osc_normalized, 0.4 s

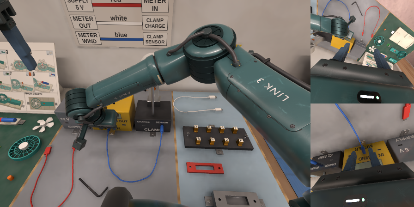R 490 76 66, 41 -11 -91, 27 96 1, 36. L 415 198 362, 7 -1 -100, -1 100 -1, 73. Base. Camera 111 -18 495, 72 -16 -67, -21 -98 0

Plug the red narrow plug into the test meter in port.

[-0.257, -0.400, 0.206, -0.004, 0.007, -0.402, -0.33, 0.138, 0.200, -0.472, 0.004, -0.211, 0.025, 0.52, 0.000, 0.000, 0.000]
